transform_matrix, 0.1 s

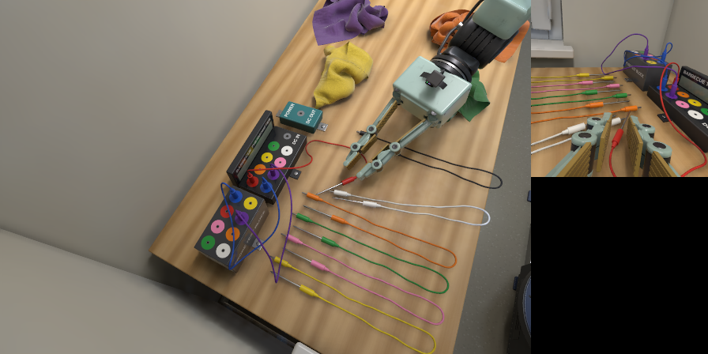R 871 105 48, 37 84 -40, 91 -41 0, 24. Base. Camera 825 453 615, 34 -36 -87, -87 -47 -14
matrix: 0.163 0.914 0.373 0.871 0.370 -0.407 0.835 0.105 0.915 0.002 -0.404 0.048; gripper: 0.024
base: 0.000 0.000 0.000

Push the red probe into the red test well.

matrix: 0.164 0.913 0.373 0.872 0.372 -0.408 0.834 0.109 0.914 0.002 -0.406 0.045
